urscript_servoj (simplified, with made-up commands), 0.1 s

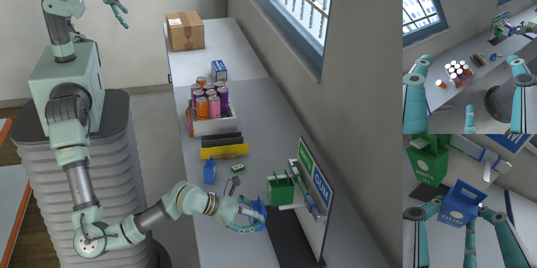R joints 6 44 4 110 53 -64 126, 564 -440 161, 86 0 -51, -4 -100 -7, 41, tips 0 -58 149, 11 7 147, -11 8 147. L joints 89 117 -29 127 -71 94 -94, 228 377 550, 70 -42 -58, -26 -90 34, 142, tips 0 82 147, 71 -41 147, -71 -41 147. Torso joints 474. Base. Camera 347 -1238 1047, 7 82 -57, 99 -11 -4
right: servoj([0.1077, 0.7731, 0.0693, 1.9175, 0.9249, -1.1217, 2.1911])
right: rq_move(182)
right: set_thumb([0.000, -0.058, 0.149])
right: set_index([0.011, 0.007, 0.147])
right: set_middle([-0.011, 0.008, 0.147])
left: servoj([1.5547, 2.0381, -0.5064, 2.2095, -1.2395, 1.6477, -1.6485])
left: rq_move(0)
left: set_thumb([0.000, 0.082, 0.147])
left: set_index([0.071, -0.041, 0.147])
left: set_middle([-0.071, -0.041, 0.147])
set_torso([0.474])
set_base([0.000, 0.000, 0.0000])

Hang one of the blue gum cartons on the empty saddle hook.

right: servoj([0.1506, 0.7695, 0.0486, 1.7617, 0.8827, -0.9103, 1.9790])
right: rq_move(208)
right: set_thumb([0.000, -0.049, 0.149])
right: set_index([0.007, 0.001, 0.144])
right: set_middle([-0.008, 0.001, 0.144])
left: servoj([1.5532, 2.0371, -0.5069, 2.2090, -1.2409, 1.6470, -1.6482])
set_base([0.000, 0.000, 0.0002])
